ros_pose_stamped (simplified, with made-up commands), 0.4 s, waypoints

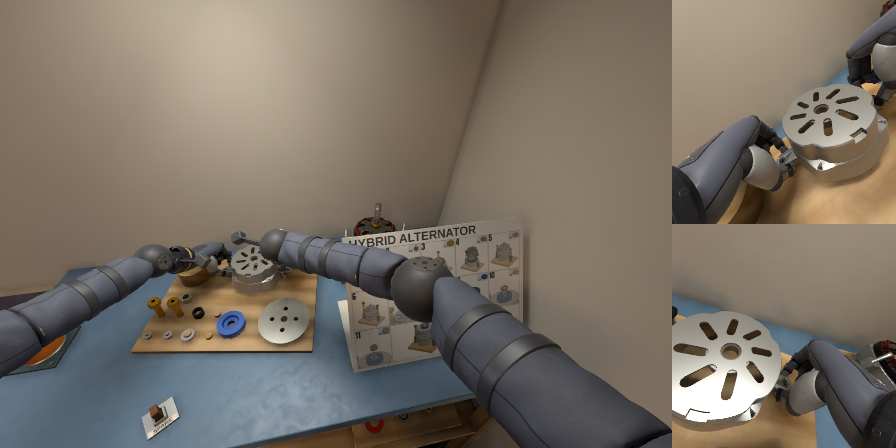R 686 79 46, 4 13 -99, 95 -32 0, 5, tips 14 33 123, 16 61 125, 7 45 63, -10 43 56, -22 42 51. L 704 248 46, 13 -26 -96, -94 27 -20, 5, tips 17 -34 123, 15 -63 125, 6 -45 63, -10 -42 56, -22 -41 51. Base. Camera 139 -8 618, 79 -8 -60, -10 -99 0
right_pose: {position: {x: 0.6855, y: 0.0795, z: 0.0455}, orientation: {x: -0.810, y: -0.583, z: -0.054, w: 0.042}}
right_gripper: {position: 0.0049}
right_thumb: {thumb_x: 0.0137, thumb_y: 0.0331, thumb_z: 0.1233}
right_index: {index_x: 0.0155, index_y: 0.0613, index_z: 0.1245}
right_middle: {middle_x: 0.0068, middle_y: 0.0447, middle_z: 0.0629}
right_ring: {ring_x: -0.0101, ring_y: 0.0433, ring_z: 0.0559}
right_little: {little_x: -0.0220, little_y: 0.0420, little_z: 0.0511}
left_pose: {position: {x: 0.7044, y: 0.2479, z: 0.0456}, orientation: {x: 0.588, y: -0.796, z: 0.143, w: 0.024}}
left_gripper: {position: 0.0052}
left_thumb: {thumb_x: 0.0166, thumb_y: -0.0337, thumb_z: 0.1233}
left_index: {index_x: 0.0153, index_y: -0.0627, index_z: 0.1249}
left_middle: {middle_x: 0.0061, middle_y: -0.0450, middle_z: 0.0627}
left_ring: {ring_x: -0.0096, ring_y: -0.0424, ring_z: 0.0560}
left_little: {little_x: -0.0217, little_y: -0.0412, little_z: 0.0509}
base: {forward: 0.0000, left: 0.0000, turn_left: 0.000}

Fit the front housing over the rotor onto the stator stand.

right_pose: {position: {x: 0.6879, y: 0.0660, z: 0.1093}, orientation: {x: -0.810, y: -0.582, z: -0.058, w: 0.039}}
right_gripper: {position: 0.0000}
right_thumb: {thumb_x: 0.0211, thumb_y: 0.0673, thumb_z: 0.1062}
right_index: {index_x: 0.0223, index_y: 0.0280, index_z: 0.1069}
right_middle: {middle_x: 0.0067, middle_y: 0.0447, middle_z: 0.0628}
right_ring: {ring_x: -0.0102, ring_y: 0.0436, ring_z: 0.0556}
right_little: {little_x: -0.0216, little_y: 0.0421, little_z: 0.0513}
left_pose: {position: {x: 0.7043, y: 0.2347, z: 0.1102}, orientation: {x: 0.590, y: -0.794, z: 0.144, w: 0.023}}
left_gripper: {position: 0.0000}
left_thumb: {thumb_x: 0.0176, thumb_y: -0.0667, thumb_z: 0.1073}
left_index: {index_x: 0.0223, index_y: -0.0267, index_z: 0.1059}
left_middle: {middle_x: 0.0065, middle_y: -0.0446, middle_z: 0.0630}
left_ring: {ring_x: -0.0098, ring_y: -0.0417, ring_z: 0.0563}
left_little: {little_x: -0.0217, little_y: -0.0422, little_z: 0.0509}
base: {forward: 0.0000, left: 0.0000, turn_left: -0.001}
